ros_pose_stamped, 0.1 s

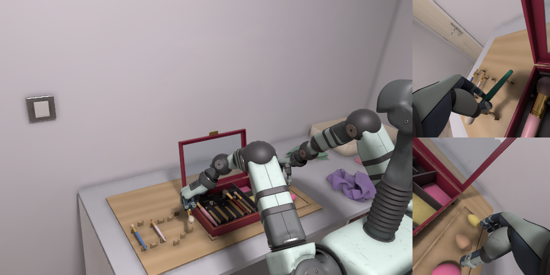R 566 -242 929, -1 0 -100, 98 -18 -1, 72, tips 13 -3 105, 18 81 105, 3 81 105, -10 83 102. L 569 192 927, 0 1 -100, -34 -94 -1, 2, tips 12 -29 104, 13 -49 105, 6 -38 54, -8 -35 48. Base. Camera -226 695 1670, 74 -51 -45, -53 -84 8
right_pose: {position: {x: 0.5662, y: -0.2423, z: 0.9286}, orientation: {x: -0.768, y: -0.641, z: 0.002, w: 0.001}}
right_gripper: {position: 0.0719}
right_thumb: {thumb_x: 0.0125, thumb_y: -0.0032, thumb_z: 0.1045}
right_index: {index_x: 0.0177, index_y: 0.0813, index_z: 0.1051}
right_middle: {middle_x: 0.0034, middle_y: 0.0814, middle_z: 0.1052}
right_ring: {ring_x: -0.0104, ring_y: 0.0826, ring_z: 0.1022}
left_pose: {position: {x: 0.5688, y: 0.1921, z: 0.9273}, orientation: {x: -0.985, y: 0.171, z: 0.001, w: 0.003}}
left_gripper: {position: 0.0019}
left_thumb: {thumb_x: 0.0125, thumb_y: -0.0288, thumb_z: 0.1045}
left_index: {index_x: 0.0133, index_y: -0.0490, index_z: 0.1051}
left_middle: {middle_x: 0.0057, middle_y: -0.0377, middle_z: 0.0536}
left_ring: {ring_x: -0.0082, ring_y: -0.0352, ring_z: 0.0477}
base: {forward: 0.0000, left: 0.0000, turn_left: 0.000}

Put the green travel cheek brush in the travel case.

right_pose: {position: {x: 0.5662, y: -0.2421, z: 0.9287}, orientation: {x: -0.768, y: -0.641, z: 0.003, w: 0.001}}
right_gripper: {position: 0.0722}
right_thumb: {thumb_x: 0.0126, thumb_y: -0.0035, thumb_z: 0.1045}
right_index: {index_x: 0.0176, index_y: 0.0822, index_z: 0.1048}
right_middle: {middle_x: 0.0034, middle_y: 0.0815, middle_z: 0.1052}
right_ring: {ring_x: -0.0105, ring_y: 0.0822, ring_z: 0.1023}
left_pose: {position: {x: 0.5683, y: 0.1737, z: 0.9348}, orientation: {x: -0.938, y: 0.348, z: 0.000, w: 0.003}}
left_gripper: {position: 0.0000}
left_thumb: {thumb_x: 0.0135, thumb_y: -0.0363, thumb_z: 0.1023}
left_index: {index_x: 0.0142, index_y: -0.0422, index_z: 0.1033}
left_middle: {middle_x: 0.0057, middle_y: -0.0380, middle_z: 0.0536}
left_ring: {ring_x: -0.0082, ring_y: -0.0360, ring_z: 0.0479}
base: {forward: 0.0001, left: -0.0001, turn_left: 0.000}
